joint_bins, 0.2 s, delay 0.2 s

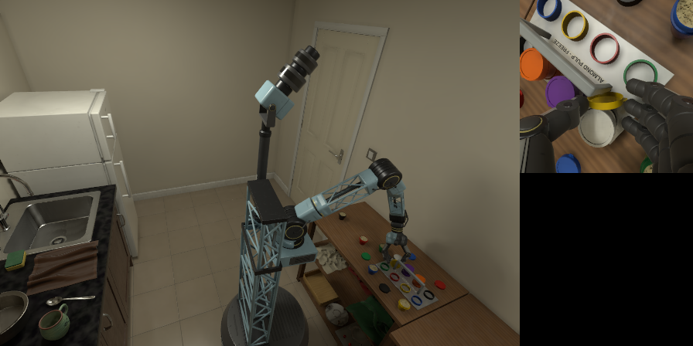R joints 10 49 14 99 -52 48 -90, 738 -115 62, -3 -43 -90, -65 69 -31, 48, tips 0 -36 176, 30 35 178, 0 35 178, -30 35 178. Torso joints 533. Base. Camera -406 -870 1261, 25 81 -53, 96 -25 7

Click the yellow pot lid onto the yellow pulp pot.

128 127 128 131 124 125 125 81 128 128 128 128 128 128 128 128 128 128 128 128 128 128 128 128
